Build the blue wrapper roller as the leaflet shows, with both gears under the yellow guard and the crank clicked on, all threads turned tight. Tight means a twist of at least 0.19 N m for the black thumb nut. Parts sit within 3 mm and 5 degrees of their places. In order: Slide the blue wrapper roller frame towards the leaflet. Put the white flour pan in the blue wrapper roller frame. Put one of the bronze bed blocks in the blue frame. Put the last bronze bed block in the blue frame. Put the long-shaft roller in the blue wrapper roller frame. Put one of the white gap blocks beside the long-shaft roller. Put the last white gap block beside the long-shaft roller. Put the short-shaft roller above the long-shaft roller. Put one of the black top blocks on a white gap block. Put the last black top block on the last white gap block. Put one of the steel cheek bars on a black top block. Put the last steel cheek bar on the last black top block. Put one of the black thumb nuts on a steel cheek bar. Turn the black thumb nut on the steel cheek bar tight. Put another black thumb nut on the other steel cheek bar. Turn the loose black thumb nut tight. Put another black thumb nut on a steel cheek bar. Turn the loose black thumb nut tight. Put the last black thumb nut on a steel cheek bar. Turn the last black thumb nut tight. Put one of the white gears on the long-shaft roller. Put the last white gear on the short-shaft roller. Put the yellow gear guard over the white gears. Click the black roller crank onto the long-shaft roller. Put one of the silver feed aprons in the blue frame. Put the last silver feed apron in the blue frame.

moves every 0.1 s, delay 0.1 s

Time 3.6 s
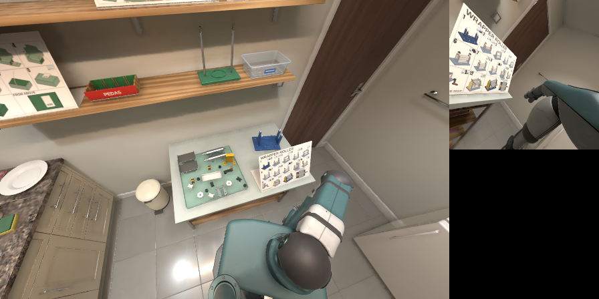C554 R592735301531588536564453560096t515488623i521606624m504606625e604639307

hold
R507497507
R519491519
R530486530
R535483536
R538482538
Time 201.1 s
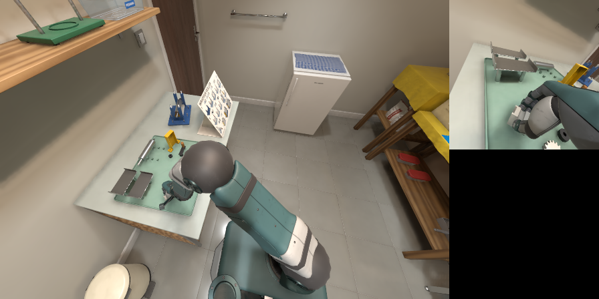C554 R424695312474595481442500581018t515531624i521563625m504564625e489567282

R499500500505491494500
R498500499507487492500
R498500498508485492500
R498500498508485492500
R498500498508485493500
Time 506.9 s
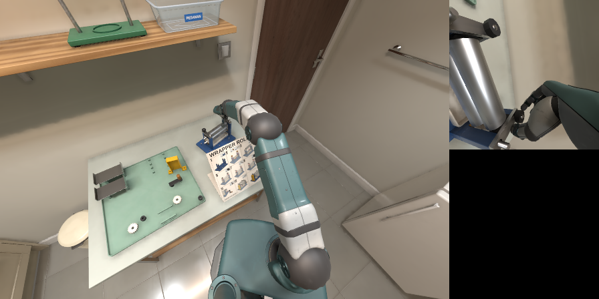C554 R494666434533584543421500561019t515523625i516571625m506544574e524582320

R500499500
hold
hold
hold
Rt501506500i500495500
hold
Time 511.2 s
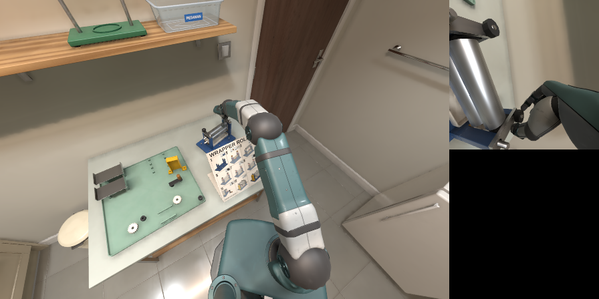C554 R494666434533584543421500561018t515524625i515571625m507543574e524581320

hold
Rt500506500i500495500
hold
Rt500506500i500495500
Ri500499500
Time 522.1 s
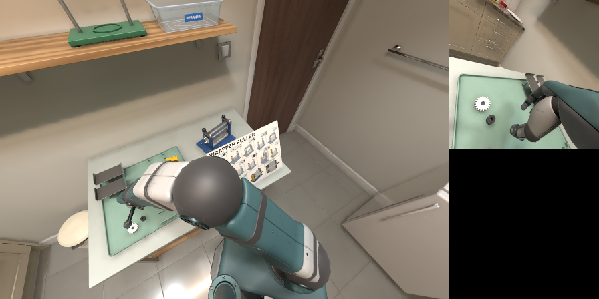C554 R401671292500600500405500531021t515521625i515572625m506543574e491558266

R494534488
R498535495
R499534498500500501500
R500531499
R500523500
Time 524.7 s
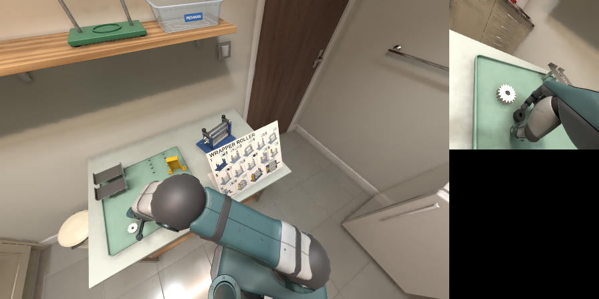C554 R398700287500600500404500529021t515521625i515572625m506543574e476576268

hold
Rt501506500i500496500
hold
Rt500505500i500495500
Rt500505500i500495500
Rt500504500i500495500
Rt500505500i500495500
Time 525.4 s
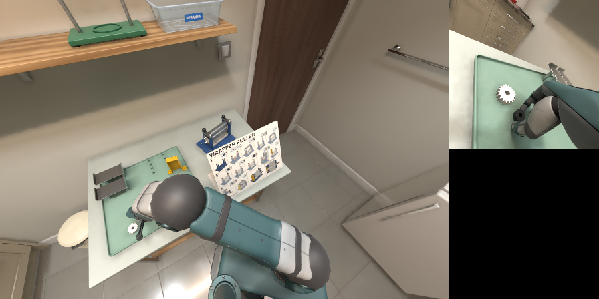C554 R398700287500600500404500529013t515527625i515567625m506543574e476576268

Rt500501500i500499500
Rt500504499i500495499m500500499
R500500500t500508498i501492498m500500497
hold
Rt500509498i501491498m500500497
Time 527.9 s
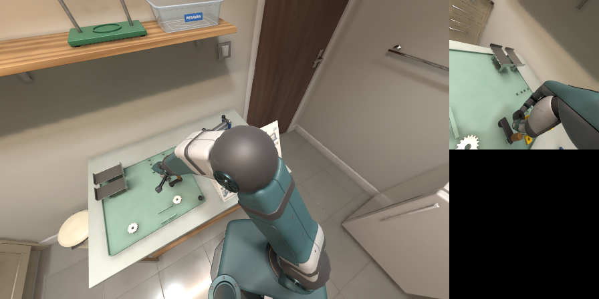C554 R429667328499600500420500559009t515530625i515564626m507545563e505552277

R537493547501511500500
R537493547501511500500
R537493547500511500500
R537493547500511499500
R537493547500511499500
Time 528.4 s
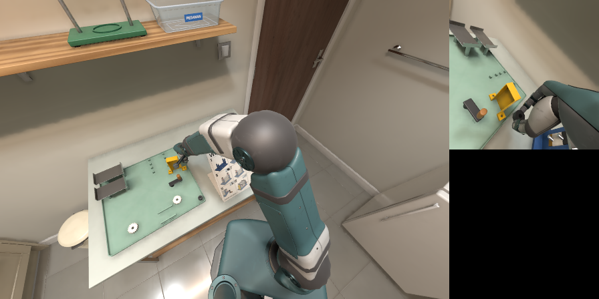C554 R447663351499600500433500575009t515530625i515564626m507545563e513551284

R537492547500511500500
R538493547501511500500
R538493546501510500500
R538493546500510500500
R537493546500510500500
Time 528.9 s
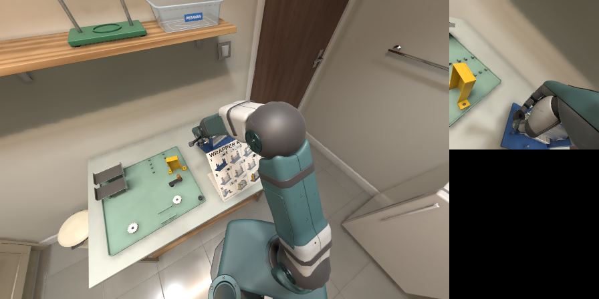C554 R465659375500600500449500586009t515530625i515564626m507545563e519553292

R537493546500509500500
R537493546501509500500
R537493546501508500500
R537493545500508500500
R537493545500508500500
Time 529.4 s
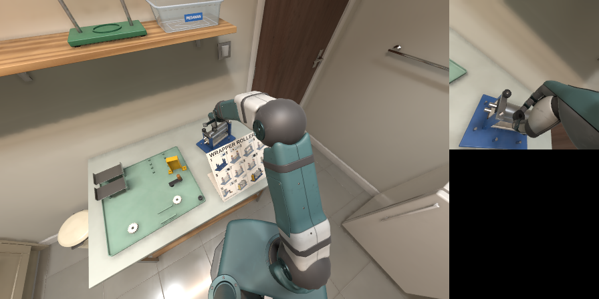C554 R483656398500600500464500593009t515530625i515564626m507545563e525558302

R537493545501508500500
R537495544501507500500
R534500542501507500500
R526509532501505500500
R514520516
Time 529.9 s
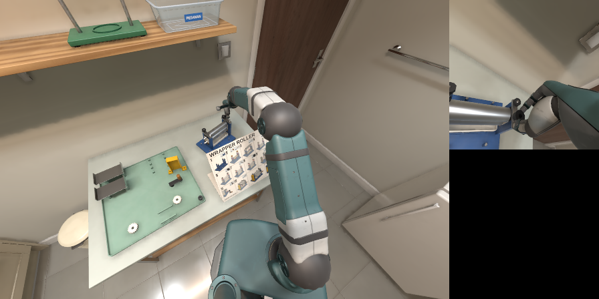C554 R501653421500600499478501597009t515530625i515564626m507545563e530569314

R505520504
R502512500
R501503500
hold
hold
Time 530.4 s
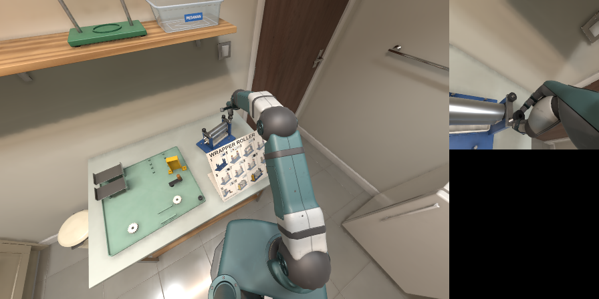C554 R505660426500600500480500598009t515530625i515564626m507545563e531575318

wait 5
R501500499
hold
hold
hold
R500501501
R499503501499500500500
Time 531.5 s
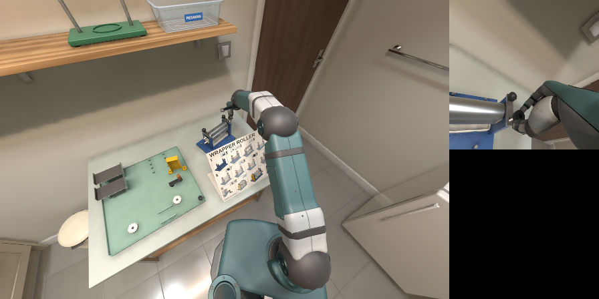C554 R505660425500600500480500598009t515530625i515564626m507545563e531574318

R499505501
R499506500
R500506499
R500505499
R500505500
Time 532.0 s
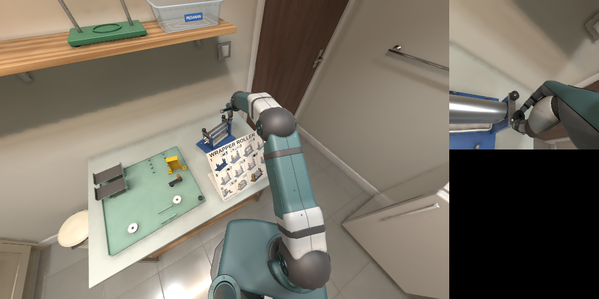C554 R504663425500600499480501598009t515530625i515564626m507545563e531576319

R500506500
R500505500
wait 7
Rt500504499i501495499
Rt500499500i500499500
Rt500498500i500502500
Rt500496500i500504500
Rt500492500i500508500m500500502
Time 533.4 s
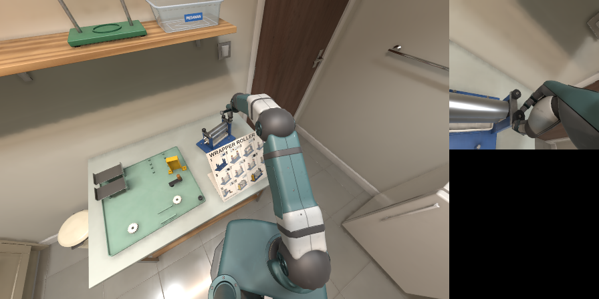C554 R504665426500600499480501598011t515529625i515566626m507545563e531577319

Rt500494500m500499506
Ri500503500m500500507
Rm500500506
Rm499500506
Rm499500502
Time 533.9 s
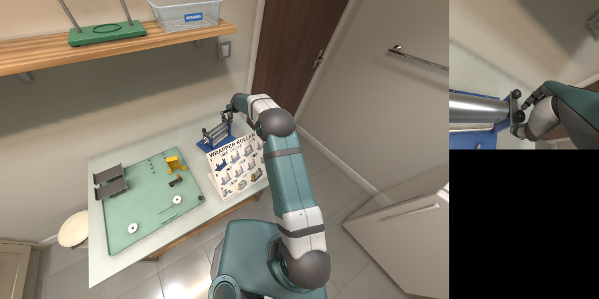C554 R504665426500600499480501598021t515522625i515572626m507544569e531577319

R505500497m500500502
R511502493501502500500m500500502
R515502489
R512500488500502500500
R507500487
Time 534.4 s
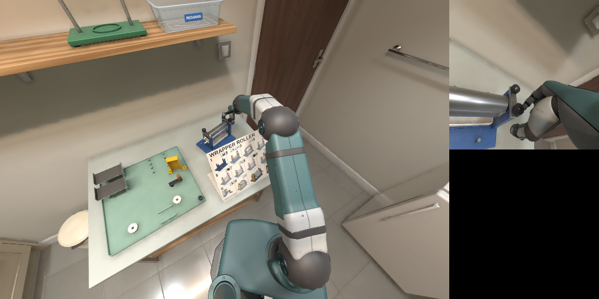C554 R508666423500600500481500598021t515522625i515573626m506543574e532574318

R502500485500500500500i500498499
R497500486500499500500
R491499488500498500500i500497499
R486499493500497500500i501496500
R483500498500497500500
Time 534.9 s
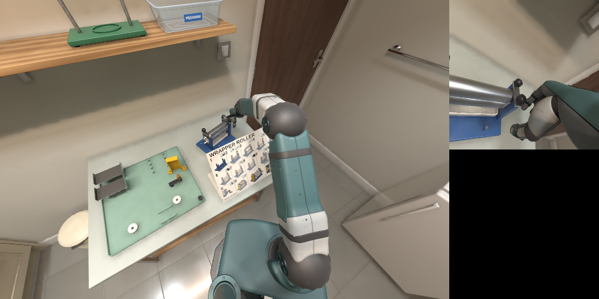C554 R509666416500600500481500598021t515522625i514572625m506544574e532569314

R483501504499497500500
R487502510i500504501
R492501514i500506501
R497501516500500500500i499509501
R504501517500501500500i499512501
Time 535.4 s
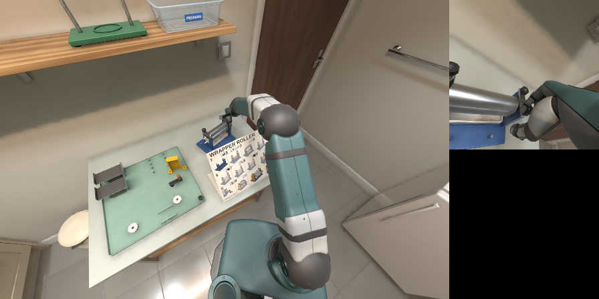C554 R503665419500600500478500598016t515522625i516563624m506544574e530571316

R511501514500502500500i498512501
R517500509500503500500i497511501
R519500503500503500500
R515500496i499498500
R510500491500501500500i500495500
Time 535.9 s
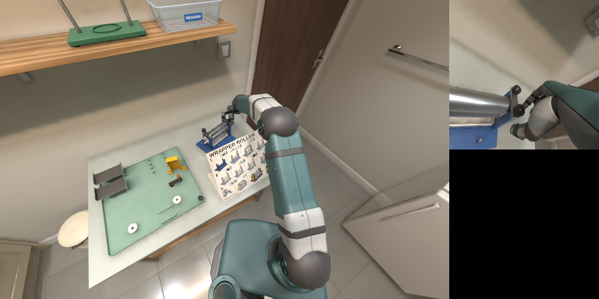C554 R507666423500600500481500598023t515522625i514577626m506544574e532575318

R505499488i501495500
R502499486
R496500486500499500500
R491500489500498500500i500498500
R487500493500497500500
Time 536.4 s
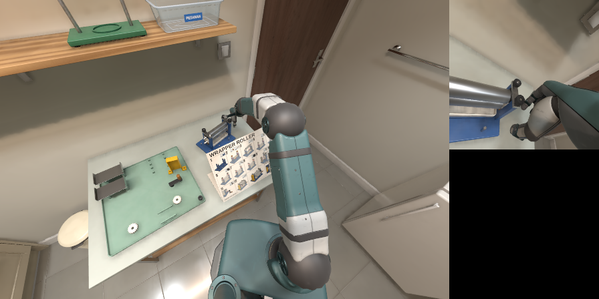C554 R509665418500600500482500598021t515522625i515573626m506544574e533569314

R483500498
R483501504500498500500i501501500
R486501510500498500500
R492501514i500506501
R497501516i499508501
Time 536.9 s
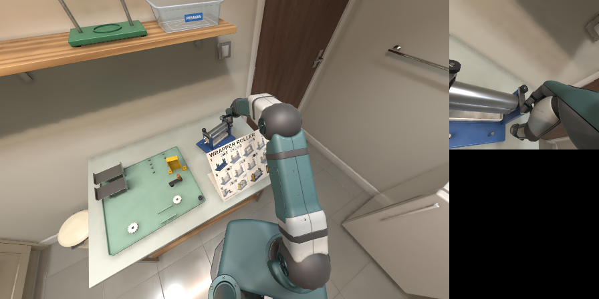C554 R503665417500600500478500598017t515522625i516565624m506544574e531570315

R505501516500501500500i498511501
R511501514500502500500i498511501
R517501509500503500500i497510501
R518500503500503500500
R515500496500502500500i499498500
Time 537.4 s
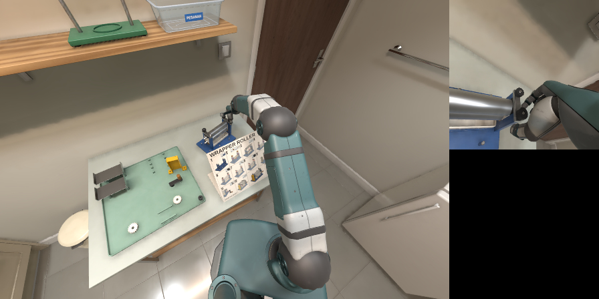C554 R505666423500600500480500598023t515522625i515576626m506544574e531575318

R510500491i500495500
R506500488i501495500
R502499486
R496499486
R491500489500499500500i500498500
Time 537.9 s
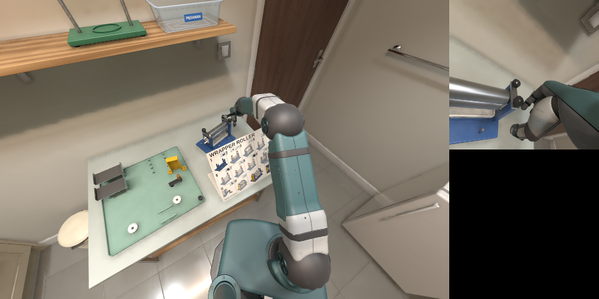C554 R510666419500600500481500598021t515522625i515573626m506544574e533570315

R487500493500498500500
R483500498500497500500
R483501504499497500500i501500500
R486502510i500503500
R492501514i500506500
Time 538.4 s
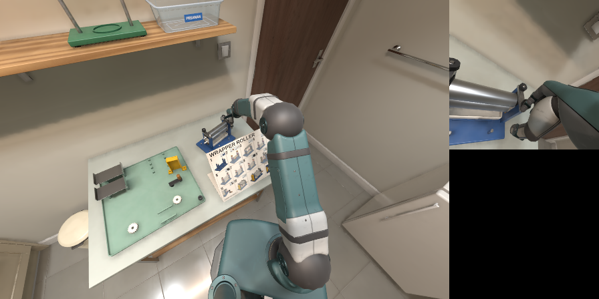C554 R504665416500600500479500598018t515522625i515566625m506544574e531569314

R497501516i499509501
R504501516500501500500i499512502
R512501514500502500500i498513502
R517501509i497511501
R518500503500502500500
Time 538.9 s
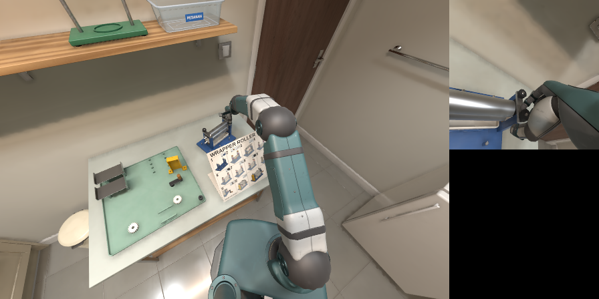C554 R504665423500600500479500598021t515522625i516573626m506544574e531574318

R515500496500502500500i499498500
R511500491500502500500i500495500
R506500488i501495500
R501499486501500500500i501496500
R496500486500499500500
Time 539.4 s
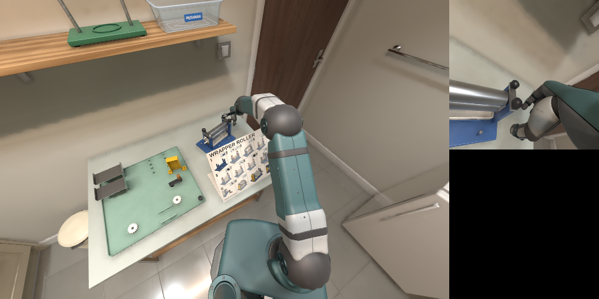C554 R510666420500600500482500598022t515522625i515574626m506544574e533572316

R492499489500498500500
R487500493
R483500498500497500500
R483501504
R486501510499498500500i500503500
